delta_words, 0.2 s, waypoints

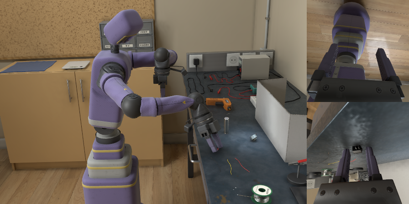R 201 567 1077, 38 87 -31, 63 0 77, 27. L 23 481 1434, 0 100 0, -2 0 -100, 68. Camera 1382, -1 34 94, 100 4 0

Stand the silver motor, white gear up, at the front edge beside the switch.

R up 20 away 10 tipaway 0 open 5 L right 0 tipaway 0
